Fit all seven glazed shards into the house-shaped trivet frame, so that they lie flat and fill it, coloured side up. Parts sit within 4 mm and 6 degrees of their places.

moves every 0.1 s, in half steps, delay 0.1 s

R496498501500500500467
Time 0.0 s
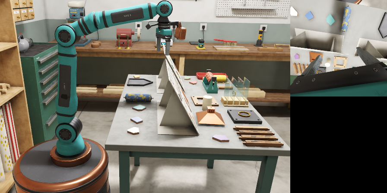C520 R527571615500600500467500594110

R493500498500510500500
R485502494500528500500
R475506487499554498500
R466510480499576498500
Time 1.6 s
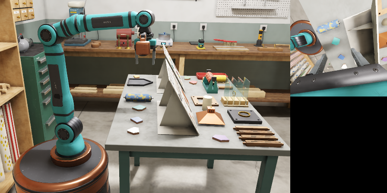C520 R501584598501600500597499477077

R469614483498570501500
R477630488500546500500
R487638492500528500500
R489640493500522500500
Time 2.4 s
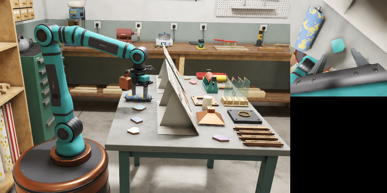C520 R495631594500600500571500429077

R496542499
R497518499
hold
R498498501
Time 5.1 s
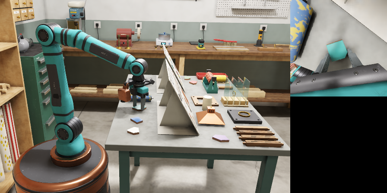C520 R494645593500600500567499426056

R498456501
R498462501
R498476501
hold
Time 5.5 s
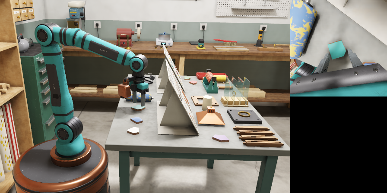C520 R494639593501600499567499426057

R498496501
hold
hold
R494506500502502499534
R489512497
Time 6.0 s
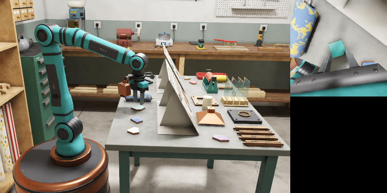C520 R494637594500600500567499426043

R489510497500502500500
hold
R496498501
hold
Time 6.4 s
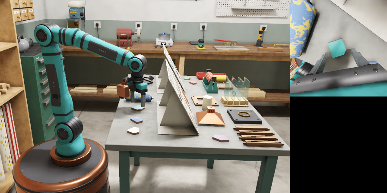C520 R493639593500600500566500425077

hold
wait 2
R498510501500500500490
R498522501
R498528501
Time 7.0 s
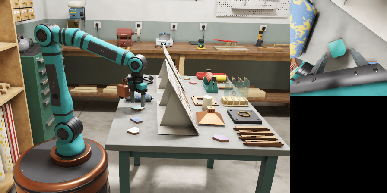C520 R493640593500600500566500425067

R498524501
R498516501
hold
hold
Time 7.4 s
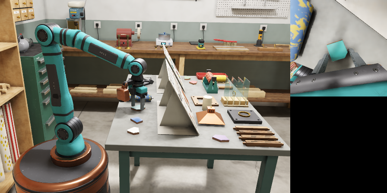C520 R493645593500600500566500425067

R498496501500502500476
hold
R498498501
hold
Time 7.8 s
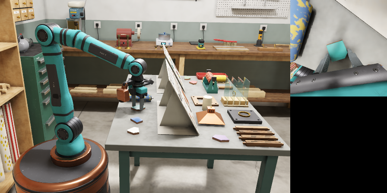C520 R493645593500600500566500425056

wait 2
R498482501
R498466501
R498456501
R498462501
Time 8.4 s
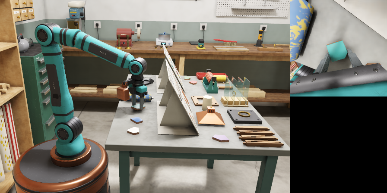C520 R493642593500600500566500425056

R498474501
hold
hold
hold
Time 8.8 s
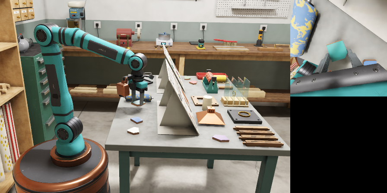C520 R493638593500600500566500425056

R489480512500480500500
R480458528500460500500
R468428550500432500500
R463410567500414500500
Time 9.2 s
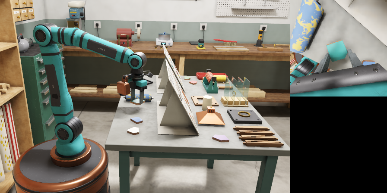C520 R491635595500600500574500433056

R467412578502400499500
R473430585502394499500
R487456590502390499500
R497478595502390499500
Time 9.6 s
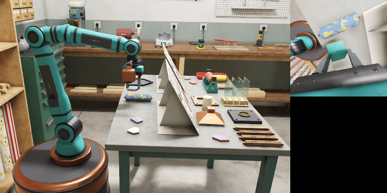C520 R485619609500600500599500489056

R504490597502390499500
R507496599502392499500
R508498601502392499500
R508500601502390499500
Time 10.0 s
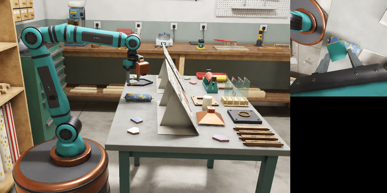C520 R486616627500600499582500558056

R509498600502390499500
R509498600502390499500
R509500600502392499500
R509500600503392501500
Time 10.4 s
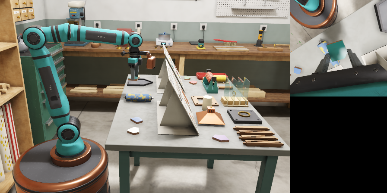C520 R487616646500600499523501597056

R509500598503390501500
R509498600503390501500
R508500601502390499500
R508500601502392499500
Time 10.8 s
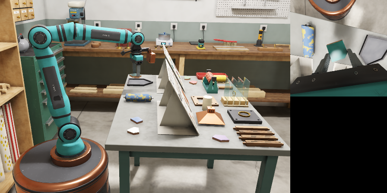C520 R489616665500600499452501588056

R509500600500392500500
R511500599501392502500
R514506601501390502500
R518514601503392501500
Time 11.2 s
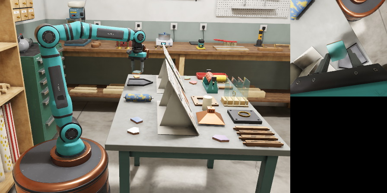C520 R491616684501600499406501535056

R529540602502396499500
R541566600502402499500
R548588590500416500500
R548592575501434502500
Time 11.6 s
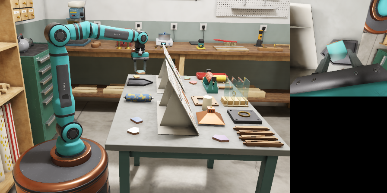C520 R496623703501600500406501467056

R539574555500454500500
R526552536502470499500
R514524517502484499500
R506508504
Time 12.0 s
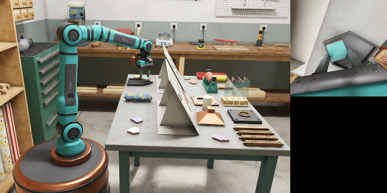C520 R503638715500600500423500436056

hold
hold
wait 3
R499498496
hold
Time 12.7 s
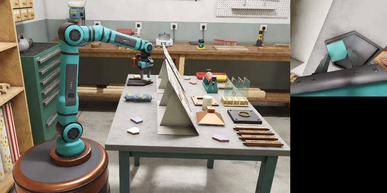C520 R504639716500600500425500434056

hold
hold
R499504498500498500500
R499512498
R500520500
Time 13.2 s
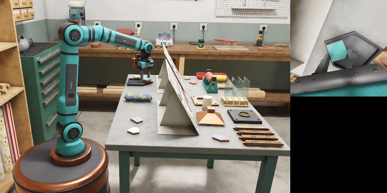C520 R504639716500600500425500434056

R500520500
R499512498
hold
hold
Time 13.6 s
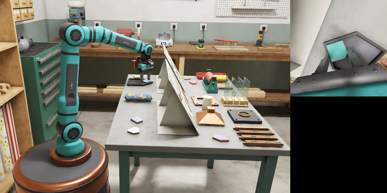C520 R505643716500600500425500434056

hold
R499498498500500500515
R499498498500500500505
hold
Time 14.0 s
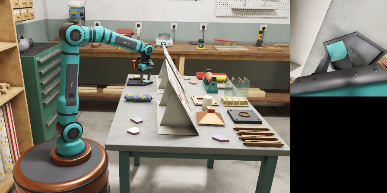C520 R505643716500600500425500433064

hold
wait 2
R498476492
R497456478500502500500
R493444441500506500500
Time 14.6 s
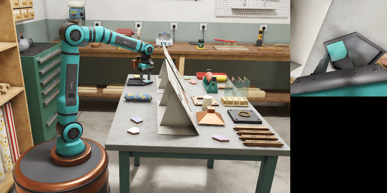C520 R505641715500600500425500434061

R489448403500508500514
R489454375500510500500
R487458363500512500500
R488468361499514498500
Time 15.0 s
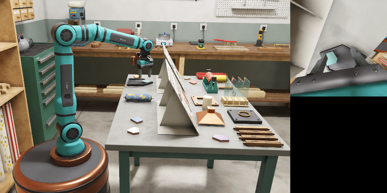C520 R503632697500600501422500438075

R485476358497512499500
R487486357498512501500
R486494355498512501500
R488498354498514501500
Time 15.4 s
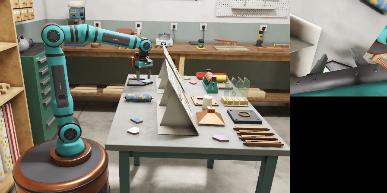C520 R501628670500600501417501444075

R486498355497514499500
R486498355497514499500
R486498355497512499500
R486500355498512501500
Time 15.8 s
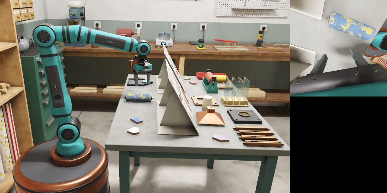C520 R499628643501600501412501452075

R486500355496512501500
R486500355496512501500
R486498355496514501500
R486498355498514501500
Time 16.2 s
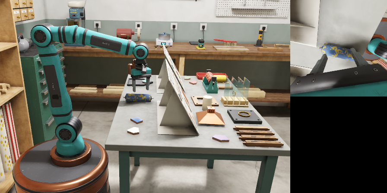C520 R497628616500600501409501459075

R486500355497514499500
R486500355497512499500
R486500353496512501500
R486498353496512501500
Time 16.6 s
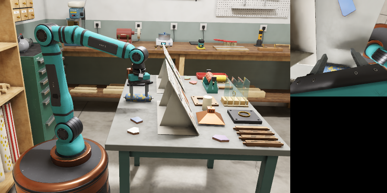C520 R494628589501600501406501467075

R486500355496514501500
R486500355498514501500
R486506355498512501500
R487516357498512501500
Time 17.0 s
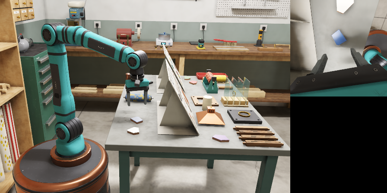C520 R492628562500600501403501475075

R488526361496512501500
R489538369496512501500
R489546384498510501500
R490542413498508501500
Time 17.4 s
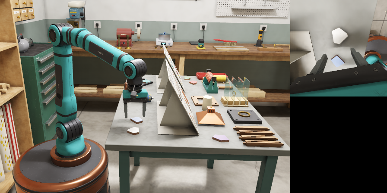C520 R490634536500600501402500482075

R493530441
R496516470
hold
hold
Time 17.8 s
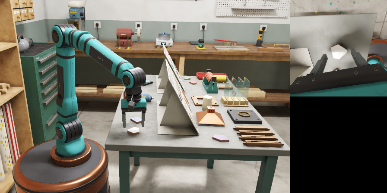C520 R489639526500600501401500485075

hold
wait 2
R497498503
hold
R497496503
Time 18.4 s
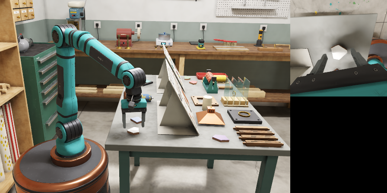C520 R489640526500600500401500485075

hold
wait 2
R496512501499502498490
R494526502
R494534502
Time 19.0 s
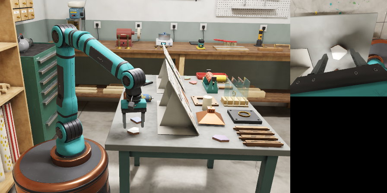C520 R489641526500600500401500486064

R497530503
R497516503
hold
R498498501
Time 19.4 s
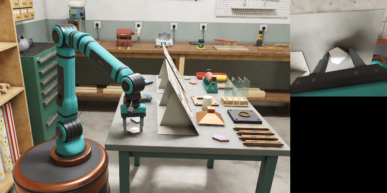C520 R489646526500600500401500486065

R498498501500500500476
hold
hold
hold
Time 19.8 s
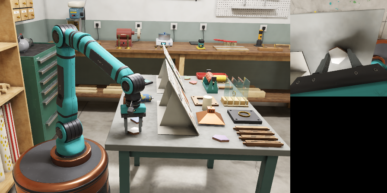C520 R489646526500600500401500486053

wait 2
R498478501
R498460501
R498452501
R498458501
R498472501
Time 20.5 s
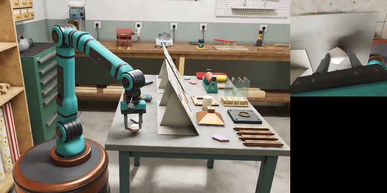C520 R489641526500600500401500486053

hold
hold
hold
R496484520500504500500
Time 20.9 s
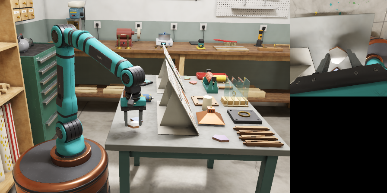C520 R489638526500600500401500486053

R497466543500508500500
R497444575500512500500
R498430597500516500500
R500426616502518499500
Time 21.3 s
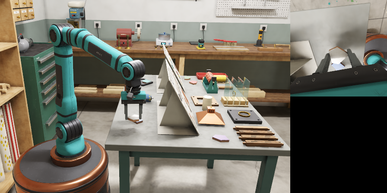C520 R489631535500600500400500491053

R499430625502520499500
R499446633502522499500
R499460639502522499500
R498478644502524499500
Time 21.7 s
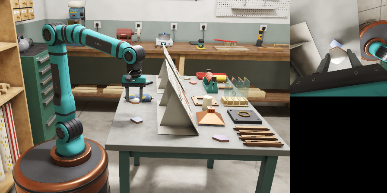C520 R489619559500600499400500505053

R497490646502524499500
R498496648502524499500
R498498648502524499500
R500498647502524499500
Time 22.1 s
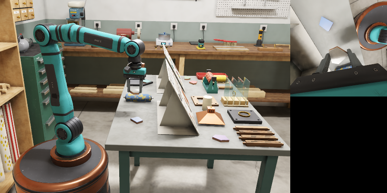C520 R489617586500600499402500521053

R500498647504524499500
R500498647504524499500
R499498645504524499500
R499500645502524499500
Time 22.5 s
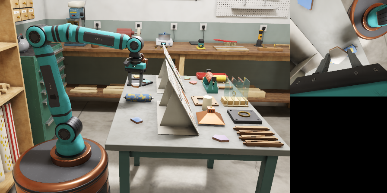C520 R489617614500600499407500536053

R499500645502524499500
R500500647502524499500
R500498647504524499500
R500498647504524499500
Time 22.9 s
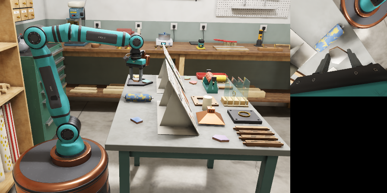C520 R489617642500600499414501551053

R499498645503524501500
R500500647503524501500
R500502647503524501500
R499508645502524499500
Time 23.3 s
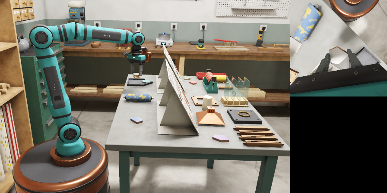C520 R489617669500600499423501564053

R500520643502524499500
R500542637502524499500
R499564626503522501500
R500582609503518501500
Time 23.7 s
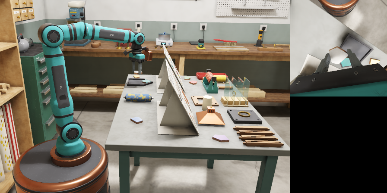C520 R489623695500600499434501575053

R500586590502514499500
R500574565502512499500
R500552544502508499500
R499526521
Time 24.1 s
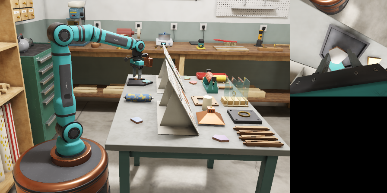C520 R489637711500600499441501581053

R499510509
hold
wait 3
R499498496
R501498496
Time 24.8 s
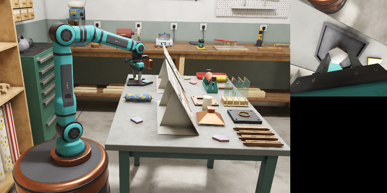C520 R489640714500600500442500581053

hold
hold
hold
R497504499
